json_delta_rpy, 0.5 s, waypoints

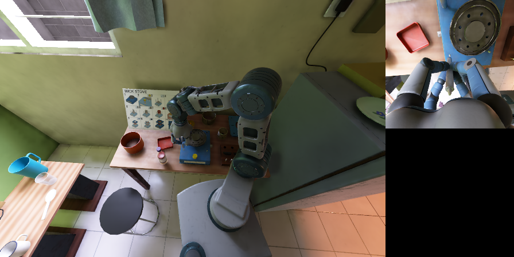R 408 129 159, 0 0 -100, -91 -41 0, 9, tips 0 -14 156, 13 0 157, 0 14 157, -14 0 157. Base. Head -11 52. Camera 13 149 774, 60 -12 -79, -19 -98 0

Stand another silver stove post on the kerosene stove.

{"arm": {"position": {"x": -0.1, "y": -1.0, "z": -15.4}, "rotation": {"roll": 0.1, "pitch": 0.0, "yaw": 7.0}, "grip": 0.00, "thumb": {"thumb_x": 0.0, "thumb_y": 17.7, "thumb_z": -10.4}, "index": {"index_x": -27.9, "index_y": 0.0, "index_z": -19.0}, "middle": {"middle_x": 0.0, "middle_y": -27.1, "middle_z": -18.4}, "ring": {"ring_x": 28.2, "ring_y": 0.0, "ring_z": -18.5}}, "head": {"pan": 0.1, "tilt": 0.0}}
